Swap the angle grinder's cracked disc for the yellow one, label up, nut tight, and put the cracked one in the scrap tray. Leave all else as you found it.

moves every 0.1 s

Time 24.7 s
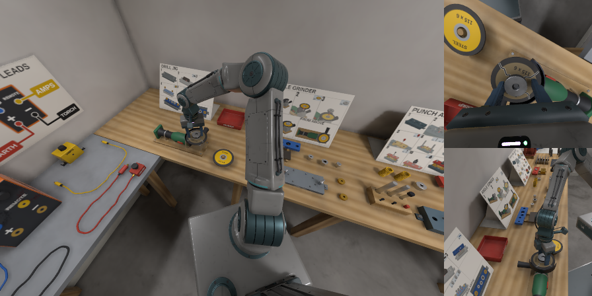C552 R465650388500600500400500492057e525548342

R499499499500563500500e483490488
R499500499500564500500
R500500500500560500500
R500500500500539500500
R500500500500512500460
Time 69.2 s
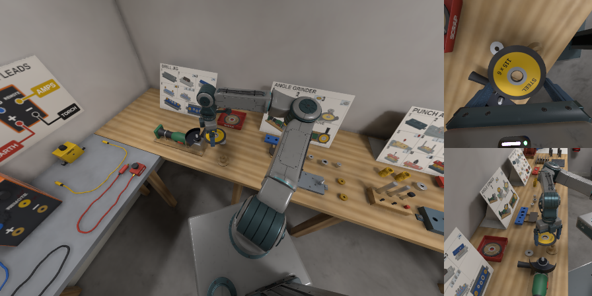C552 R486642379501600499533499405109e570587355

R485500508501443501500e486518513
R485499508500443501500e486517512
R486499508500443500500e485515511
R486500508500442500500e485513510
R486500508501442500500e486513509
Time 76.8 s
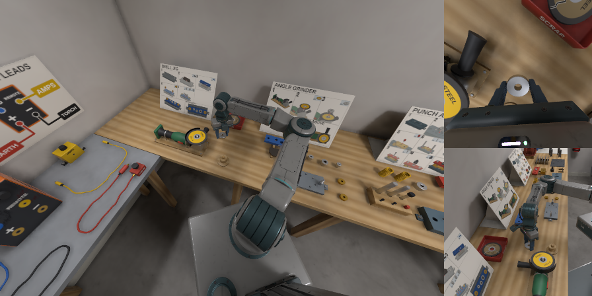C552 R501659399500600500594500533047e577610356

R484444496499492500500e485470505
R469455491500484500500e476477510
R455469487500477500500e466485515
R446485485500472500500e458492518
R443495485500471500500e457498517
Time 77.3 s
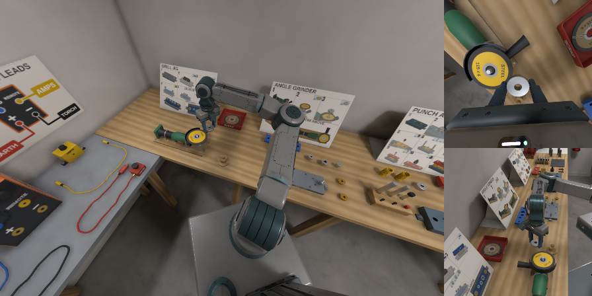C552 R481642393501600500577500564047e564599361

R449500486500473500500e461500514
R459502488500477501500e467503511
R475505492500483501500
R488508496500489501500
R497507499500495500500
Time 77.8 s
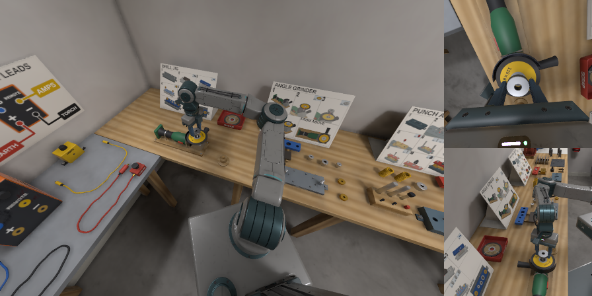C552 R466644389500600500552500585047e550600366

R499504500500498500500
hold
hold
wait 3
R501502500
R501506500
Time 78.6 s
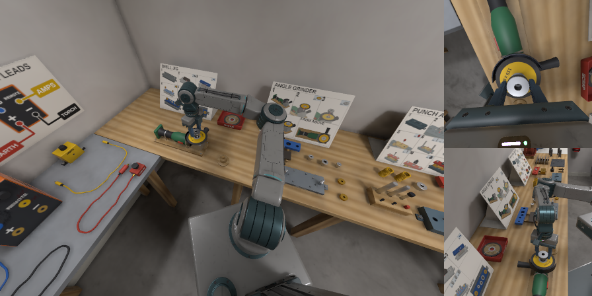C552 R466645389500600500552500586047e550601366

R501507500
R501506500
R500505499
R500505499
R500503500
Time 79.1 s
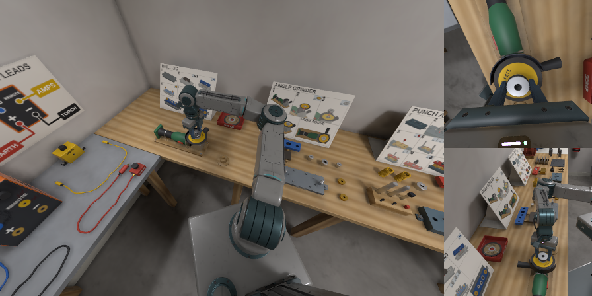C552 R466649389500600500552500586047e550602366

hold
hold
R500500500500524500500e500500500
R501500500500548500500
R501500500500561500500e500493499
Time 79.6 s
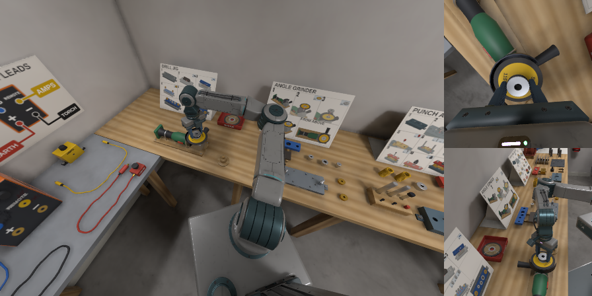C552 R467649389500600500582500557047e550602366

R501500500500562499500
R501500500500562499500e501491498
R501500500500562499500e500491498
R501500500500562499500
R501500500500562499500e499489498
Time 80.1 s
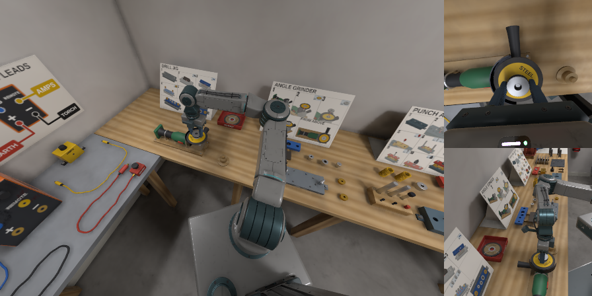C552 R467649389500600500589500454047e551596365

R501500500500562499500
R501500500499562499500e498489498
R501500500499562499500
R501500500499562499500e498487497
R501500500499562499500
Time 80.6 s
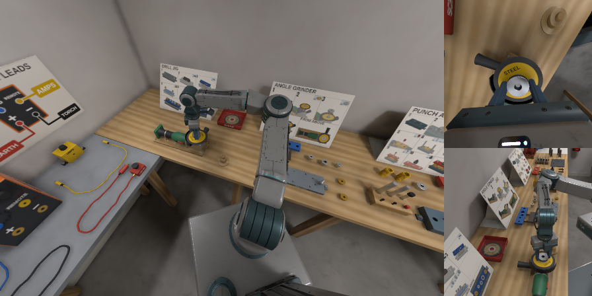C552 R467649389500600501500501400047e551590364

R501500500499562499500e497488497
R501500500499562499500
R501500500499562500500e497486496
R500500500499562500500
R500500500499562500500e496484495
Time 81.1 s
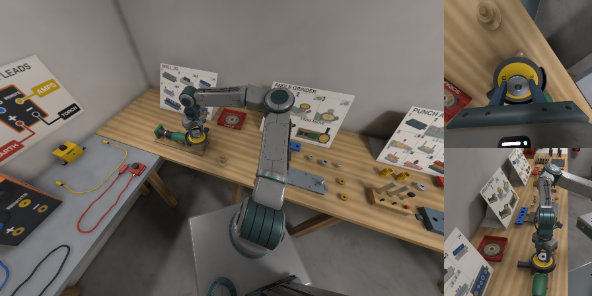C552 R467649389500600500412500453047e549582361

R500499500499562500500e496484494
R500499500500562500500e495484494
R500499501500562500500
R501499501500562500500e493480492
R501499501500562500500e493481492
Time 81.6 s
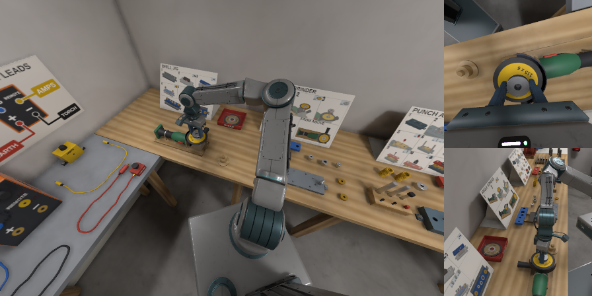C552 R466649389500600500417500556047e547573358

R501499501500562500500
R501499501500562499500e490480491
R501499501500562499500
R501499501500561499500e482473485
R501499501500557499500e469460476
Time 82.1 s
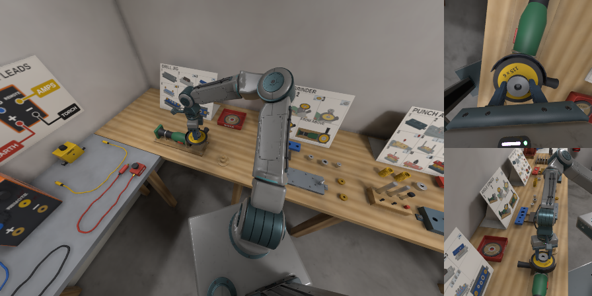C552 R466649389500600500510500599047e541562353

R501499502500539499500e472467478
R502499502500517499500
hold
hold
R502498501500475500510e498497498
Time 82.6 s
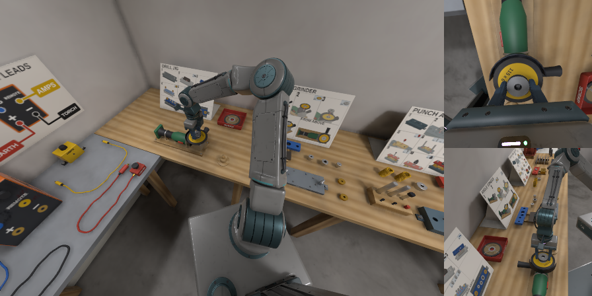C552 R466649389500600500532500595047e534554347

R502497501500450500500
R501497501500436500500e512511508
R500500500500436500500
R500501500500436500500e516520513
R500500499500436500500
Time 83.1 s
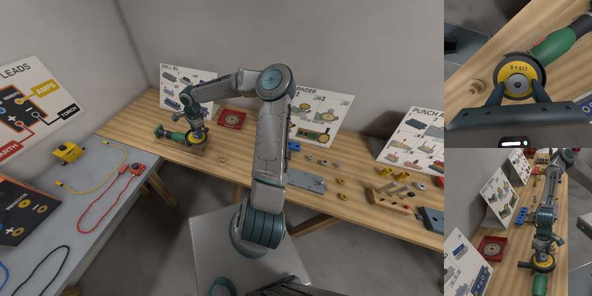C552 R467649389500600500430500572057e539559351

R500500500500436500500e514522513
R500500500500437500500
R500500500500437500500e512523512
R500500500500436500500
R500501500500436500500e509522510
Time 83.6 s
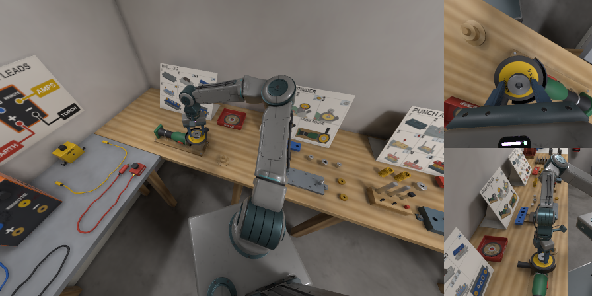C552 R467649389500600500405500469057e545570356

R500500500500436500500
R500500500500436500500e507521509
R500500500500436500500
R500501500500437500500e506521508
R500500499500437500500
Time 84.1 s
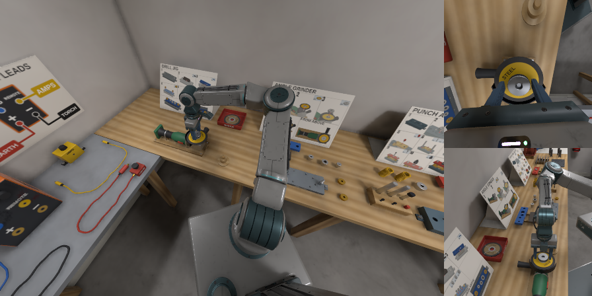C552 R467649389500600500486500401057e549580361

R500500499500436500500e504519506
R499500500500436500500
R499501500500436501500e503519506
R500500500500436501500
R501500499500436500500e501516505
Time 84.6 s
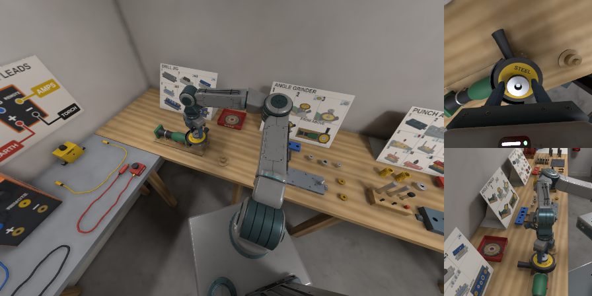C552 R467649389500600500583500445057e550588363

R500500500501440500500
R499500500500461500500
R500500500500488500460e500504501
R500500500500522500460
R500500500500548500460e500490497
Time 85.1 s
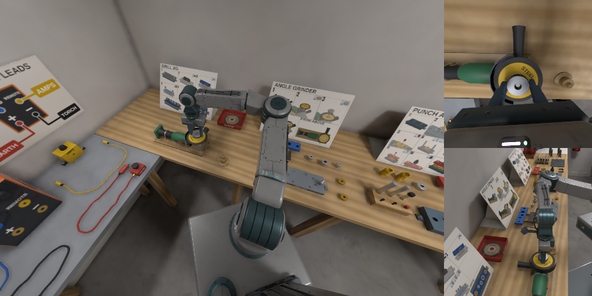C552 R467649389500600500594500467047e550591364

R501500500500562500490e499486496
R501500500500564500490e498486496
R500500500500564499490
R500500501500564499500e496483495
R500500501500564499500
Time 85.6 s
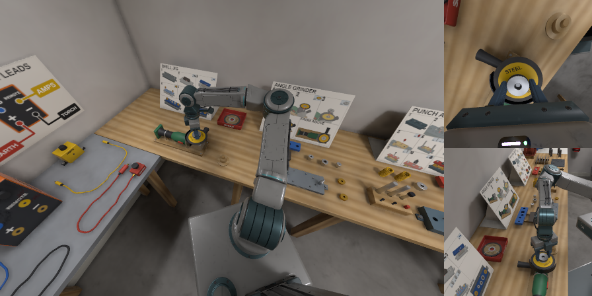C552 R467649389500600500511500401047e549583362

R500500501500564500500e496484495
R500500501500564500500
R500500501500564500500e495483494
R500500502499564500500
R501500502499564500500e493482492
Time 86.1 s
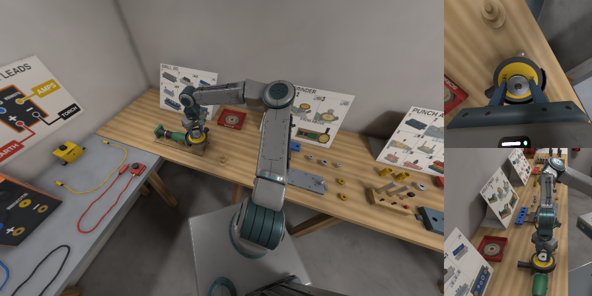C552 R466649389500600500416500446047e547574359

R501500502500564500500e492481491
R501499502500564500500
R501499502500564500500e490479490
R501499502500564499500e489480490
R501499502500564499500e488480489
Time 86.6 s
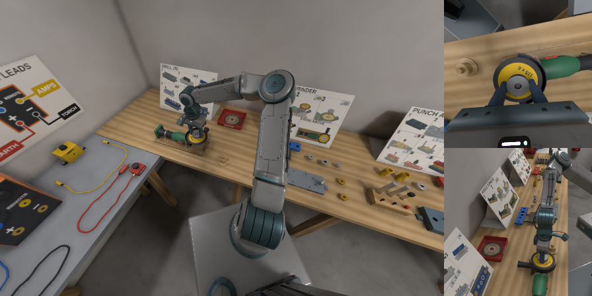C552 R466649389499600499415500552047e542564354

R502499502500565499500e486480488
R502499502500565499500
R502499502500564499500e484481488
R502499502500564498500
R502499502500560498500e473476481
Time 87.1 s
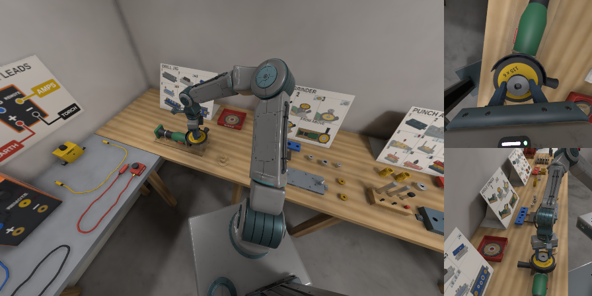C552 R466649389499600500510500599047e535554348

R502499502500539499500
R502499502500516499500e488490491
hold
hold
R500500500500500500500
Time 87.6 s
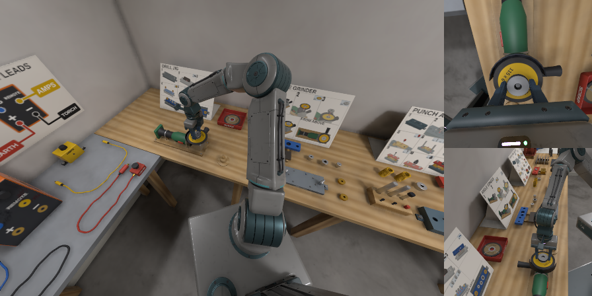C552 R466649389500600500534500594047e529549343

hold
hold
hold
R502499502500476500510e500500499
R503499502500452500500
R503499502500439500500e514510509
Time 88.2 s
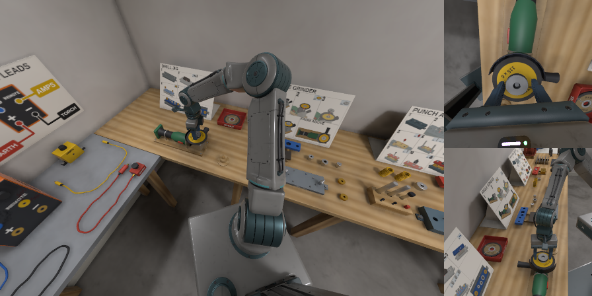C552 R467649389500600500504500600057e529549343

R501500500500437500500
R500500500500436500500e518517514
R499500499500436500500
R500500500500436500500e517519513
R500500500500436500500
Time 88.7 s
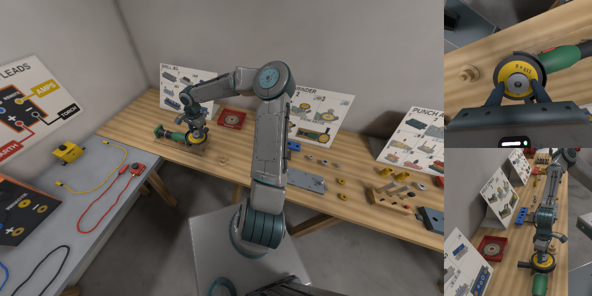C552 R467649389500600500412500547057e538558350

R500500500500436500500e515521513
R500500500500437500500
R501501500500437500500e513522512
R500500499500436500500
R500500500500436500500e510521510
